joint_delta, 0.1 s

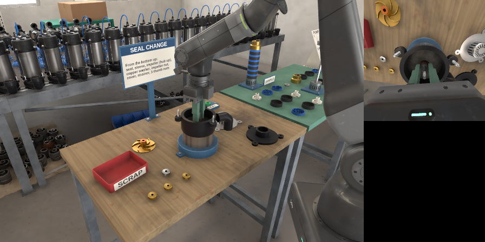R joints 27 34 88 0 58 0, 460 -276 125, 0 0 -100, -46 -89 0, 20. Torso joints 376. Camera 400 492 534, 13 -86 -49, -99 -15 -1

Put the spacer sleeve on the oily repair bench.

R500486490501523499495
